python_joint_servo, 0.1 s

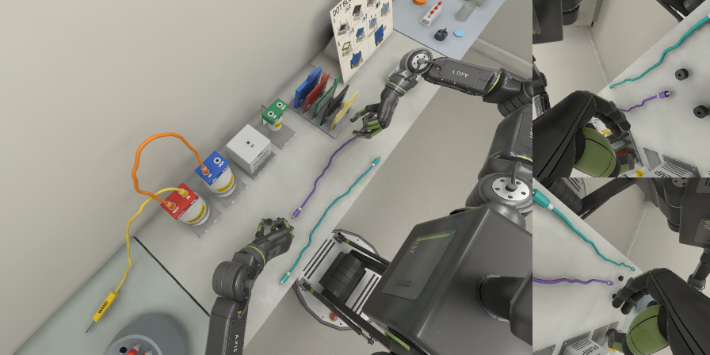R joints 67 85 -65 106 -44 76 30, 396 -297 1000, 58 51 -63, -78 59 -23, 27, tips 15 25 124, 24 68 125, 6 68 125, -10 40 66, -22 39 59. L joints 80 66 -77 121 -60 55 62, 402 120 1003, 59 -51 -63, 76 60 22, 27, tips 15 -26 124, 24 -68 126, 6 -68 126, -10 -40 66, -21 -39 59. Torso joints 400. Base. Camera 334 202 1670, 24 -25 -94, -76 -65 -2
right.servo_j([1.163, 1.480, -1.129, 1.850, -0.768, 1.331, 0.528])
right.gripper.move(0.027)
right.move_thumb(0.015, 0.025, 0.124)
right.move_index(0.024, 0.068, 0.125)
right.move_middle(0.006, 0.068, 0.125)
right.move_ring(-0.010, 0.040, 0.066)
right.move_little(-0.022, 0.039, 0.059)
left.servo_j([1.396, 1.147, -1.352, 2.120, -1.044, 0.953, 1.078])
left.gripper.move(0.027)
left.move_thumb(0.015, -0.026, 0.124)
left.move_index(0.024, -0.068, 0.126)
left.move_middle(0.006, -0.068, 0.126)
left.move_ring(-0.010, -0.040, 0.066)
left.move_little(-0.021, -0.039, 0.059)
torso.move(0.400)
base.move(0.000, 0.000, 0.000)

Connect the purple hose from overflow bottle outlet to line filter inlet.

right.servo_j([1.164, 1.478, -1.128, 1.851, -0.769, 1.331, 0.529])
right.move_ring(-0.010, 0.041, 0.065)
right.move_little(-0.021, 0.039, 0.059)
left.servo_j([1.395, 1.148, -1.352, 2.118, -1.043, 0.954, 1.075])
left.move_thumb(0.015, -0.025, 0.125)
left.move_index(0.024, -0.068, 0.125)
base.move(-0.008, -0.052, 0.000)
